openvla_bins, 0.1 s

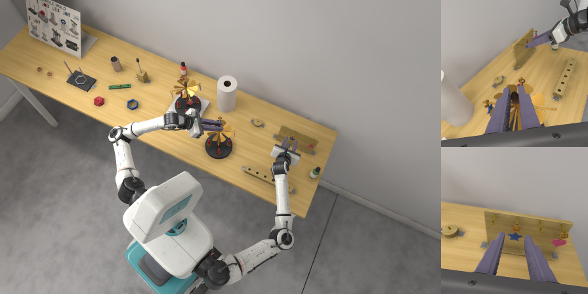R 353 -28 1679, 35 -47 81, 90 40 -15, 39. L -5 -97 1591, 80 7 60, 22 90 -39, 16. Base. Camera 1642, 2 -41 -91

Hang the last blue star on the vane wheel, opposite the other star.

131 124 134 128 128 128 78 128 128 128 129 122 115 17 128 128 128
